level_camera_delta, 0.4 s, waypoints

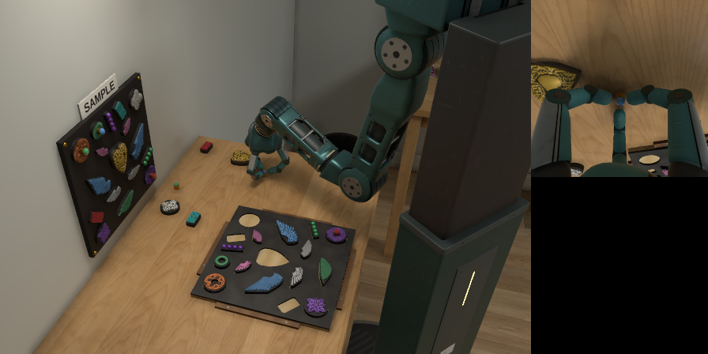R -6 895 1186, 0 100 0, 46 0 -89, 24, tips 0 -21 136, 18 10 136, -17 10 136. Base. Camera 906, 0 61 79, 100 0 0

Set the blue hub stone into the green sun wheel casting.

R500504500500500500492t500503499i495497497m505497497 B500500500
